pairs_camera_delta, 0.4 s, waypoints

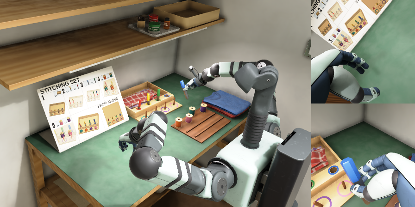R 164 -82 1792, -72 57 39, 29 -27 92, 12, tips 12 26 104, 19 51 105, 4 51 105, -9 36 47. L -109 195 1304, -7 85 52, 74 39 -55, 40, tips 12 -14 104, 20 -66 105, 6 -66 105, -8 -34 56. Base. Camera 976, 7 -85 -51

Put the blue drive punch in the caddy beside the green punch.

R: position x=-76 y=-45 z=+49 rotation rx=+17.7 ry=-10.0 rz=+18.1 grip=-12 thumb thumb_x=+2 thumb_y=+20 thumb_z=-7 index index_x=-1 index_y=-11 index_z=-4 middle middle_x=+0 middle_y=-10 middle_z=-5 ring ring_x=+0 ring_y=+0 ring_z=+0 | L: position x=+0 y=+0 z=+0 rotation rx=+0.0 ry=+0.0 rz=-0.1 grip=+1 thumb thumb_x=+0 thumb_y=+0 thumb_z=+0 index index_x=+0 index_y=+0 index_z=+0 middle middle_x=+0 middle_y=+0 middle_z=+0 ring ring_x=+0 ring_y=+0 ring_z=+0 | base forward=+0 left=+0 turn_left=+0.0
